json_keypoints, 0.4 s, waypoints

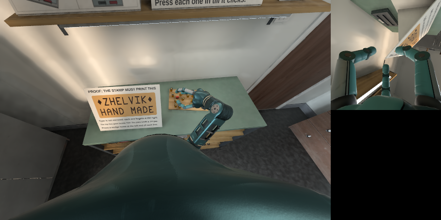R 467 -130 234, 56 73 -39, -69 67 26, 52, tips 0 -34 152, 30 17 152, -30 17 152. Base. Camera 97 -7 724, 50 -5 -86, -11 -99 0
{"arm": {"points": [400.1, -217.2, 281.1, 492.1, -153.8, 224.5, 442.4, -105.4, 243.5], "thumb": [0.0, -34.3, 152.0], "index": [29.6, 17.1, 152.4], "middle": [-29.7, 17.2, 152.4]}, "base": [0.0, 0.0, 0.000]}

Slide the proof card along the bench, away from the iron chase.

{"arm": {"points": [400.2, -217.3, 242.0, 492.3, -154.1, 185.3, 442.3, -105.4, 204.4], "thumb": [0.0, -34.6, 152.1], "index": [30.1, 17.1, 152.5], "middle": [-30.2, 17.1, 152.5]}}
